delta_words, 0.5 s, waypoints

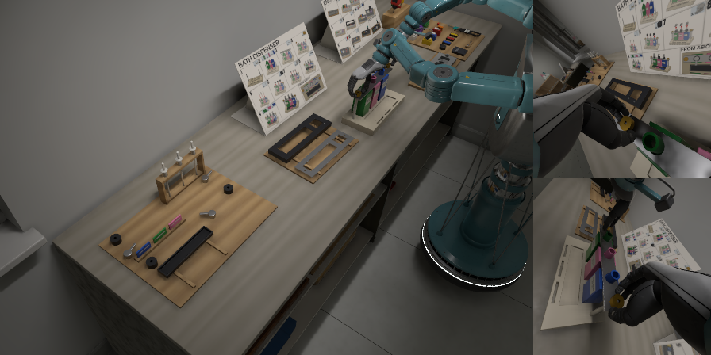R 502 983 1613, 0 100 0, -96 0 -28, 28, tips 15 26 124, 23 68 125, 6 68 125. L 353 983 1413, 0 100 0, 89 0 46, 28, tips 15 -25 124, 24 -68 125, 7 -68 125. Base. Camera 1139, 0 72 70, 100 -1 0

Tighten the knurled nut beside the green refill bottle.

R cw 2 close 9t500504500i500495500m500495500 L left 1 cw 1 close 8t500496500i500504500m500505500 B500500500
